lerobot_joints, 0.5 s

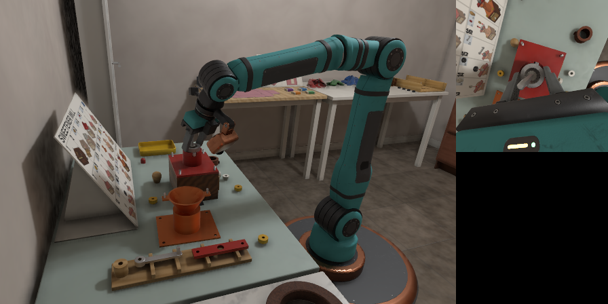R joints 6 -8 108 -25 70 -108, 602 -149 156, 14 -41 -90, -95 -32 0, 46. Base. Camera 957 650 506, -47 -79 -39, -87 50 4
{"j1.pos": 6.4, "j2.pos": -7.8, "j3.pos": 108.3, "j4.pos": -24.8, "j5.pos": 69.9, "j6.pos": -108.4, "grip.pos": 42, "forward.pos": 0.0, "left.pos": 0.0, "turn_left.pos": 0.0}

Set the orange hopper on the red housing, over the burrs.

{"j1.pos": 6.3, "j2.pos": -7.8, "j3.pos": 108.1, "j4.pos": -24.7, "j5.pos": 70.2, "j6.pos": -108.5, "grip.pos": 54, "forward.pos": 0.0, "left.pos": 0.0, "turn_left.pos": 0.0}
